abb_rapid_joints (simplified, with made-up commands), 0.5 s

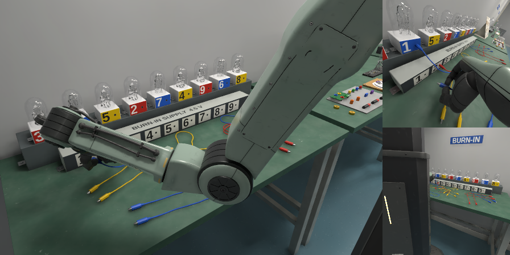R joints -10 17 89 -41 -101 108, 631 -48 58, 31 -6 -95, -20 -98 -1, 0, tips 23 43 129, 25 66 131, 8 54 76, -14 52 67. Torso joints 680. Base. Camera 136 427 554, 34 -79 -51, -92 -39 0
MoveAbsJ [-10.4,16.8,88.6,-41.4,-100.7,108.3], v10, fine, tool0;
g_MoveTo 0.0;
Set_thumb [23.2,42.9,128.6];
Set_index [24.7,65.6,130.7];
Set_middle [8.2,54.2,75.5];
Set_ring [-13.6,52.0,67.1];
Set_torso [680.3];
Set_base [0.0,0.0,0.0];

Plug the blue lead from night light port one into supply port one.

MoveAbsJ [-8.3,29.6,63.9,-39.1,-104.8,129.8], v200, fine, tool0;
g_MoveTo 0.1;
Set_thumb [25.1,62.0,118.0];
Set_index [29.0,47.3,119.1];
Set_middle [8.2,54.2,74.9];
Set_ring [-13.6,51.6,66.6];
Set_base [-0.1,0.0,0.0];
